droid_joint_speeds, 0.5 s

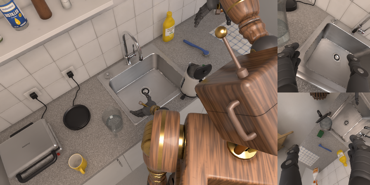R joints 111 -23 3 9 -112 -65, 665 44 1460, 0 0 -100, 0 100 0, 126, tips 0 -75 145, 23 74 147, 0 74 147, -23 74 147. L joints -21 0 122 133 68 -11, 430 391 1010, 50 67 -55, 87 -40 29, 125, tips 0 72 145, 23 -70 146, 0 -71 146, -23 -71 147. Torso joints 936. Camera -159 215 2133, 51 15 -85, 15 -99 -8

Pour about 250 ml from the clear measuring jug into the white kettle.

[0.06, 0.00, -0.10, 0.02, 0.05, 0.00, 0.00, 0.000, 0.000, 0.000, 0.000, 0.000, 0.000, 0.000, 0.000, 0.000, 0.000, 0.000, 0.000, 0.29, 0.06, -0.16, -0.22, 1.07, 0.16, 0.01, 0.000, 0.000, 0.000, 0.000, 0.000, 0.000, 0.000, 0.000, 0.000, 0.000, 0.000, 0.000, 0.000]
